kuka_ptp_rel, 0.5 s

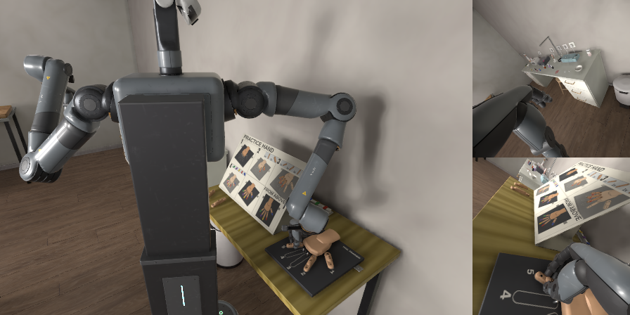R joints 2 88 -118 120 108 69 -31, -5 -400 29, -1 1 -100, 100 -8 -1, 8, tips 16 35 123, 25 59 124, 6 61 124, -14 42 56. L joints -6 42 46 140 63 -110 9, 374 451 440, 0 0 -100, -100 0 0, 96, tips 17 13 122, 29 -106 123, 6 -107 125, -18 -107 121. Torso joints 808. Base. Camera -716 -105 716, 91 -9 -42, -10 -99 0

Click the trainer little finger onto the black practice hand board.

R: PTP_REL {A1 0.00, A2 0.00, A3 -0.01, A4 0.06, A5 0.03, A6 0.04, A7 -0.08}
R: GRIP(18.2)
R: SET_thumb({thumb_x -4.4, thumb_y -34.7, thumb_z 13.5})
R: SET_index({index_x 1.2, index_y 21.8, index_z 6.9})
R: SET_middle({middle_x 0.0, middle_y 19.3, middle_z 6.3})
L: PTP_REL {A1 -0.02, A2 -0.03, A3 0.05, A4 -0.07, A5 0.01, A6 0.02, A7 -0.08}
